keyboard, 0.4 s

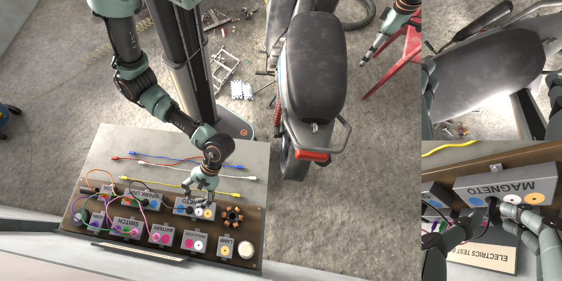R -128 752 114, -41 79 -46, 87 20 -44, 21, tips 0 -19 145, 12 18 146, -12 21 147. L 501 623 589, 0 100 0, -65 0 -76, 126, tips 0 75 145, 12 -74 147, -12 -74 147. Base. Camera 844, -9 91 40, 100 10 0

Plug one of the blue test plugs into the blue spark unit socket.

R> d42 r24 w37 i6 e6 l25
